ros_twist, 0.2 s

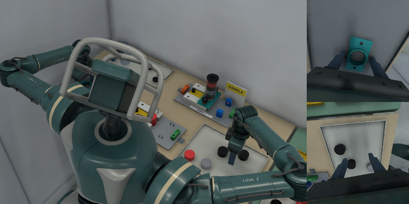R 414 -200 81, -1 0 -100, -96 -26 1, 63. L 319 519 22, 0 2 -100, -99 -14 0, 74. Base. Camera -383 -516 1192, 51 46 -72, 68 -74 1

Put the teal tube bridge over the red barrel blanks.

right_twist: {linear: {x: 0.000, y: 0.000, z: 0.000}, angular: {x: 0.00, y: 0.00, z: 0.00}}
right_gripper: {position: 0.063}
left_twist: {linear: {x: -0.002, y: 0.000, z: -0.006}, angular: {x: 0.00, y: 0.00, z: 0.00}}
left_gripper: {position: 0.074}
cmd_vel: {linear: {x: 0.000, y: 0.000}, angular: {z: 0.00}}
